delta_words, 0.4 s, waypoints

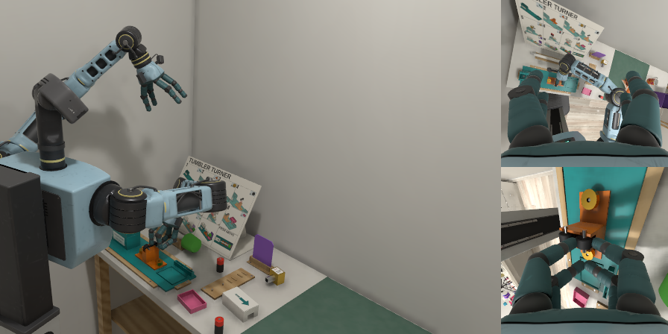R -270 843 1396, -36 86 -38, 58 52 62, 17, tips 19 -17 131, 19 17 130, -19 6 127, -19 -6 127. L -254 330 1437, 47 87 16, 81 -36 -47, 112, tips 19 66 131, 19 -66 131, -19 -66 131, -19 66 131. Base. Camera 1697, 2 35 94, 100 -7 0

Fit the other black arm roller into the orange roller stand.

R right 1 down 1 away 1 open 7t500495500i500504500m500505500r500495500 L right 0 tipaway 0 B500500500
